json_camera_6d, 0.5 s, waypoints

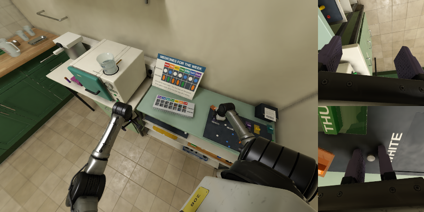R 464 101 877, 0 50 87, -17 85 -49, 26. L -180 107 675, 0 50 87, -74 58 -34, 94. Base. Camera 1714, 0 -50 -87
{"right": {"position": [0.464, 0.101, 0.877], "rotation": [0.985, 0.147, -0.086, -0.170, 0.855, -0.491], "gripper": 0.026}, "left": {"position": [-0.180, 0.107, 0.675], "rotation": [0.671, 0.642, -0.371, -0.741, 0.581, -0.336], "gripper": 0.094}, "base": [0.000, 0.000, 0.000]}

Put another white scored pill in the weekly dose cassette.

{"right": {"position": [0.464, 0.101, 0.877], "rotation": [0.985, 0.147, -0.086, -0.170, 0.855, -0.490], "gripper": 0.008}, "left": {"position": [-0.180, 0.107, 0.675], "rotation": [0.671, 0.642, -0.371, -0.741, 0.581, -0.336], "gripper": 0.094}, "base": [0.000, 0.000, 0.000]}
